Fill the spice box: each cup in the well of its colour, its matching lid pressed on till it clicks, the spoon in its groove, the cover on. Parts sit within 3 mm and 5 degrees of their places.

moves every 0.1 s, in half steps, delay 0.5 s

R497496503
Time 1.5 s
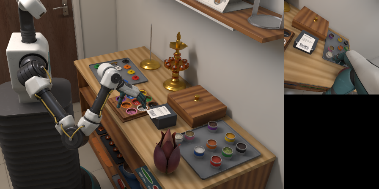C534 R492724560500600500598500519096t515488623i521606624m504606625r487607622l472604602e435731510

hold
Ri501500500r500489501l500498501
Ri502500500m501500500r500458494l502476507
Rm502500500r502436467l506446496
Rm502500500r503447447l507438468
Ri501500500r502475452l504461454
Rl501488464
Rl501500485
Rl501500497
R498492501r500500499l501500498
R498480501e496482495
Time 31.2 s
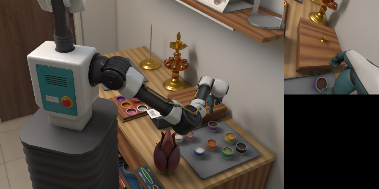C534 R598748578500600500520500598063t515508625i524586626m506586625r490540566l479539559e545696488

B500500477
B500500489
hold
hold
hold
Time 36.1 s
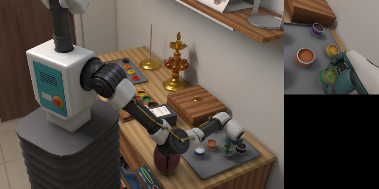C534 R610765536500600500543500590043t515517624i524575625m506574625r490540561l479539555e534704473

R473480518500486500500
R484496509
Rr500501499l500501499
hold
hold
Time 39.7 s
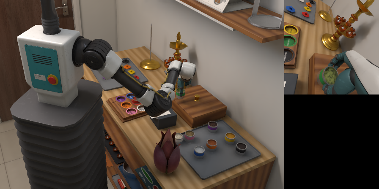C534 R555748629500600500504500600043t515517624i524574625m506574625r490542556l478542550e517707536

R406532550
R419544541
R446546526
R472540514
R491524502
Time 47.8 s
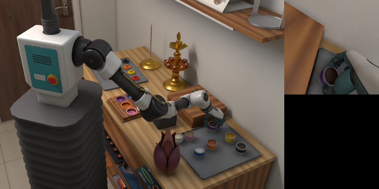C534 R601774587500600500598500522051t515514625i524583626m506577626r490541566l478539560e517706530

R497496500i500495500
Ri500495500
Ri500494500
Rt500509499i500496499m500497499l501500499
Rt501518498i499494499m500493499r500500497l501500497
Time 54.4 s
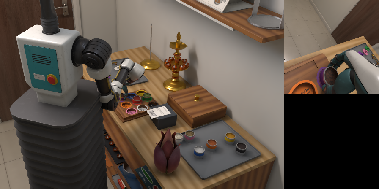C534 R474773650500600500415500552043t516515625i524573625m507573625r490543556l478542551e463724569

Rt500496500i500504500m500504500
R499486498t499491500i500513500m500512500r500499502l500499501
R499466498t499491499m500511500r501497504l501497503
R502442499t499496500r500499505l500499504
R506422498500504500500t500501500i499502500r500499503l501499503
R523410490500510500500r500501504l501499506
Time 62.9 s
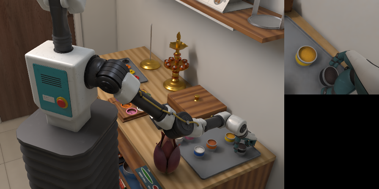C534 R629774544500600500581500558063t515508625i523586626m507586625r490540566l479539559e540702496

hold
Rt500504500m500495500
Rt500504500i500496500m500495500
Rt500504500i500496500m500495500
Rt500504500i500495500m500495500
Rt499504500i500495500m500495500
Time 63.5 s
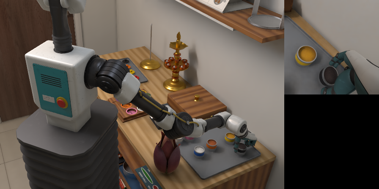C534 R629774544500600500581500558060t515509625i523584626m507584625r490540566l479539559e540702496

Rt499504500i500494500m500495500
Rt500499500i500494500m499500500
Rt501507499i500497499m500497499r500500499
Rt502517497i499494498m500494498r500500497l500500498
Rt502525495i499491498m500490497l501500497
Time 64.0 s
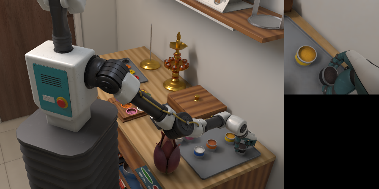C534 R629774544500600500581500558048t516515625i523578626m507577625r490540566l479539559e540702496

R497484500t502522495r500500497
R497466500t501522496i499488498m500489497r500500497l501501497
R497444500i499487498r500500497
R495430504500502500500r500500497l500500498
R496422520500510500500r500500497l500500498
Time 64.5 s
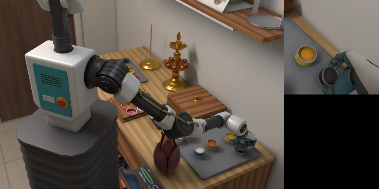C534 R629774544500600500581500558044t515516624i524575625m506575625r490540565l479539558e540702496

R491418545500524500500
R489424567501534502500t502522496i498489498r500501497l500501498
R486438581501540502500
R485456587500542500500
R481470588499542498500t503523495r499501499l500501499
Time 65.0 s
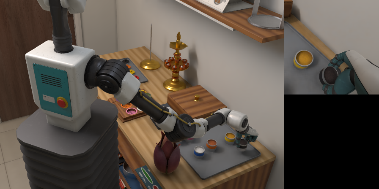C534 R629764545500600499582500557043t515517624i524575625m507574625r490540560l479539554e541700489

R475480590499542498500
R469488593500542500500
R459494596500542500500r500501499l500501499
R446494600499540498500
R429494598499532498500
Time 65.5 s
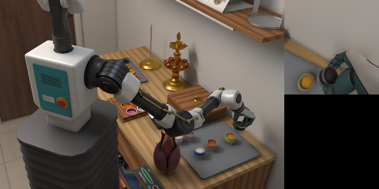C534 R626750562500600500596500530043t515517624i524575625m507574625r490541557l479540552e538703507

R417494590499522498500
R404496573
R393496553500496500500
R384496531500482500500
R380496514500470500500
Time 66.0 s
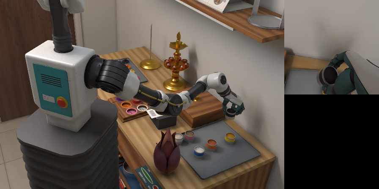C534 R617748586500600500600500495043t516517624i524575626m507574625r490542556l478542551e528698536

R382498499500462500500
R392498488501458502500
R402498479501456502500
R410496475498456501500
R415498473498456501500
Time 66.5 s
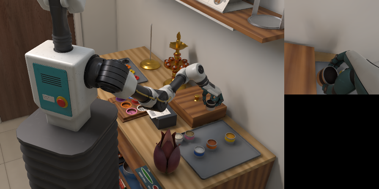C534 R592748600501600500600499495043t516517624i524575626m507574625r490542556l478542551e513709538

R420496472500458500500
R423498469501458502500
R430496468500460500500
R441496472500466500500
R456496480500474500500
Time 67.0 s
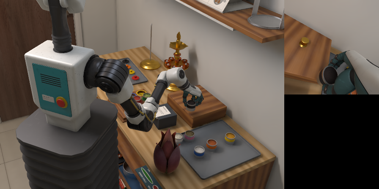C534 R567748596501600500595500530043t516517624i524575626m507574625r490542556l478542551e500723522

R474498488498484501500
R488498495t501522495r500501500
hold
hold
R498496501
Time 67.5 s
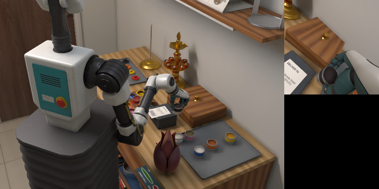C534 R550748589501600500581499559043t516517624i524575626m507574625r490542556l478542551e491728510

hold
R498498501
R500498503
hold
hold
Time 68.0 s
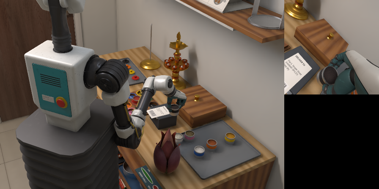C534 R548748588500600500578500563043t516517624i524575626m507574625r490543556l478542551e490728509

hold
B501501500
B506506502
R497498500 B515516506
R495498504500500500500 B525527510
B533536513
B539543515
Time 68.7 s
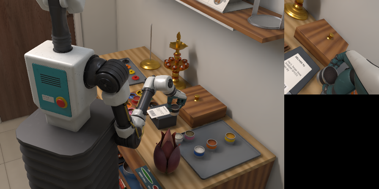C534 R549748588500600500578500563043t516517624i524575626m507574625r490543556l478542551e490728509

B542545517
B540543516
B534537514
B527529511
B518519507
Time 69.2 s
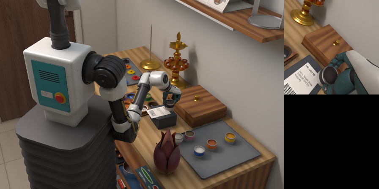C534 R539748606500600500576500565043t516517624i524575626m507574625r490543556l478542551e481728529

hold
hold
hold
R502498499
hold
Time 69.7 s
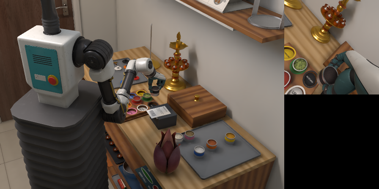C534 R522748636500600499572500569043t516517624i524575626m507574625r490543556l478542551e472728552

hold
hold
hold
hold
hold
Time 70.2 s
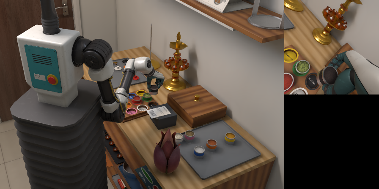C534 R523748635500600500572500569043t516517624i524575626m507574625r490543556l478542551e471728553

hold
R497518500
R497542500
R497566497
R500576497
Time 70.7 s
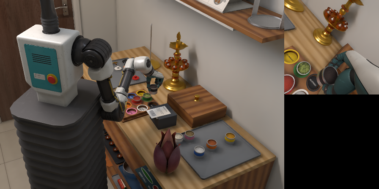C534 R522748636500600500572500569043t516517624i524575626m507574625r490543556l478542551e471728553

R499576496
R500568497
R499554498
R499540498
R497520500
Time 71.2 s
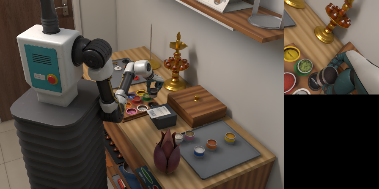C534 R522758636500600500572500569043t516517624i524575626m507574625r490543556l478542551e470729549

hold
Rt498522496i499488498m499491498
hold
R499496498
Rt500511499i499494499m500495499
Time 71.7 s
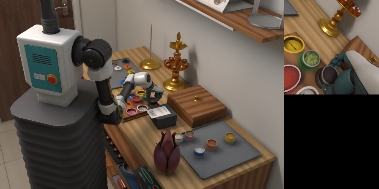C534 R522771636500600501572500569043t518517624i524575626m507573624r490543556l478542551e468729548

R499498498t501500500i499500500m501500500
Rt501498500i500502500m501502500
Rt500496500i500504500m500504500
R498486501t500491500i500511500m500511500r500499502l500499501
R497468503t499491500m500511500r500500504l501497503
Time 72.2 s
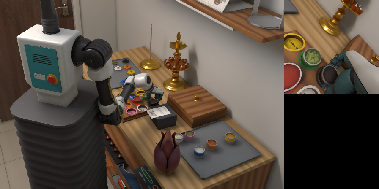C534 R523773636500600500572500569043t516517624i524575626m506574625r490543556l478542551e468729547

R500446503t499495500i499506500m500507500r500499505l500499504
R505428503500502500500t499499500r500499503l500499503
R524414500500504500500t499501500r500497504l500499506
R547410496500508500500r500498504
R573424490500512500500r500499505
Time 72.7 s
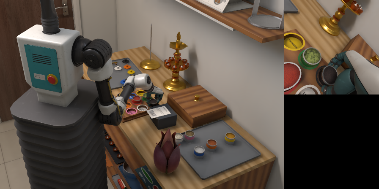C534 R523772635500600500572500569057t517510625i524583626m506581625r490543557l478541551e469729547

R590442485500516500500r500500502
R602464480500518500500r500500502
R608482475499520498500
R607492468499520498500
R606496464500520500500
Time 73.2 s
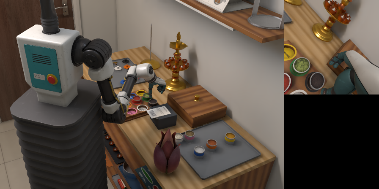C534 R529754635500600500575500566064t515507625i523586626m506586625r490540564l478539559e479727550

R604496458500522500500
R603496451500522500500
R598496445500522497500
R595496439500522497500
R590496433500522500500
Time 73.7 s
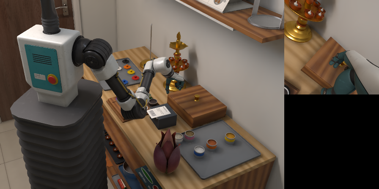C534 R555748630500600500584500554064t515507625i523586626m506586625r490540566l478539559e501718546

R586496428500522500500
R584496422500522500500
R577498418499522498500
R573494413500522497500
R568496407500522497500
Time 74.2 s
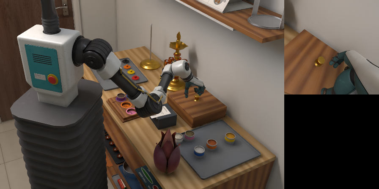C534 R581748617500600500593500537064t515507625i523586626m506586625r490540566l478539559e515708539

R562496404500520500500
R555500402500520500500
R551508400500520500500
R545522400499520498500
R538540409499518498500
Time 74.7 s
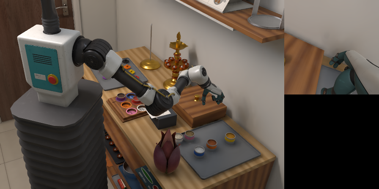C534 R601748597500600500598500519064t515507625i523586626m506586625r490540566l478539559e525697529

R528556423499514498500
R518560445500510500500
R508550469
R499530490
R496512498
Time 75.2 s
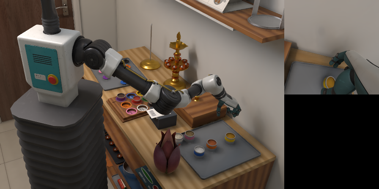C534 R616752573500600500600500502064t515507625i523586626m506586625r490540566l478539559e529689521

hold
hold
hold
hold
hold
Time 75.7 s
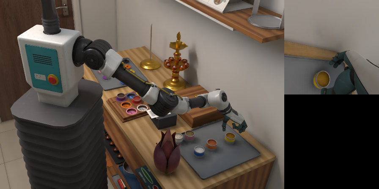C534 R620764563500600500600500496064t515507625i523586626m506586625r490540566l478539559e526694525

R497494500
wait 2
R494508500
R494522500
R494536500
R496538501
R496534501
R496524501
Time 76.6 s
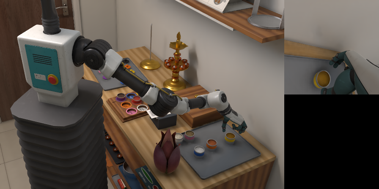C534 R620764563500600500600500496064t515507625i523586626m506586625r490540566l478539559e526695525

hold
R496500498
hold
hold
hold
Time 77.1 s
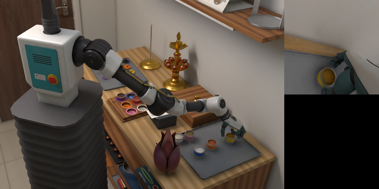C534 R619773563500600500600500496064t515507625i523586626m506586625r490540566l478539559e523700534

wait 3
Rt500504500i500496500m500495500
hold
Rt500504500m500495500
Rt500504500i500496500m500495500
Rt500504500i500496500m500495500
Rt500504500i500496500m500495500
Rt500504500i500495500m500495500
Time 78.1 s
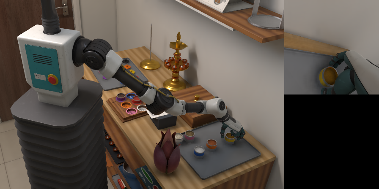C534 R619774563500600500600500496060t515509625i523585626m506583625r490540566l478539559e523700534

Rt500504500i500495500m500495500
Rt500499500i500494500m500499500
Ri500494500
R494496500t500505499i500498499m500497499r500500499
Rt501515498i500495499m500493498r500500498l501501498
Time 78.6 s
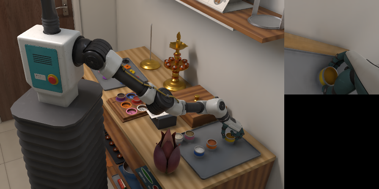C534 R619774563500600500600500496048t515514625i523579626m506576625r490540566l478539559e523700534

Rt501524496i499492498m500490497r500500497
R496494501t501524496i499490498m500489497r500500497l501501497
R496484501i499489498m500488497r500500497
R497466500i499488498r500500497l500500498
R499444498r500500497l500500498
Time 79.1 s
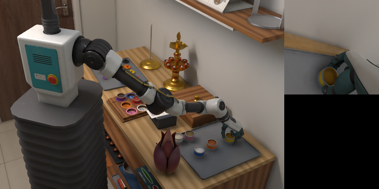C534 R619774563500600500600500496045t515514624i524574625m506574625r490540566l478539559e523700534

R497430500r500500497l500500498
R488418510500496500500
R478408527500490500500t502523495r500501497l500501498
R462410548500482500500
R447426570500476500500
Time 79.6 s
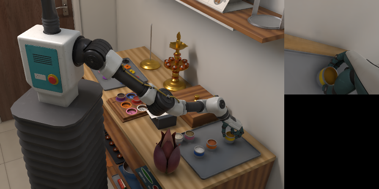C534 R619769563500600500600500496043t515516625i524574626m506573625r490540561l479540555e524698529

R433454585500470500500r499501498l500501498
R428476594501466502500
R425490594501466502500
R424496592501466502500r500502499
R423496591500464500500
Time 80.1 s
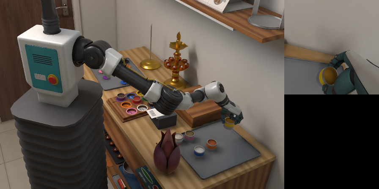C534 R613750571501600500600499506043t516516624i524574626m506573625r490541558l478541553e530682515

R420496591500464500500
R418496589500464500500
R417498588500464500500
R417498588500464500500
R416496586501466502500
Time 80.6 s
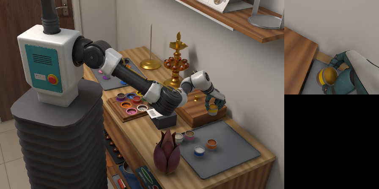C534 R595748594500600500594500535043t516516624i524574626m506573625r490543556l478542551e527689517

R413496583501466502500
R412498582500464500500
R411498580500464500500
R409496579500464500500
R407496576500466500500
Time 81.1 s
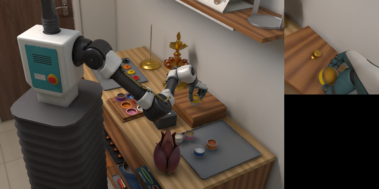C534 R575748615500600500579500561043t516516624i524574626m506573625r490543556l478542551e518705528

R407496573500466500500
R405496574501464502500
R406496571501464502500
R404498570500466500500
R402498567500466500500
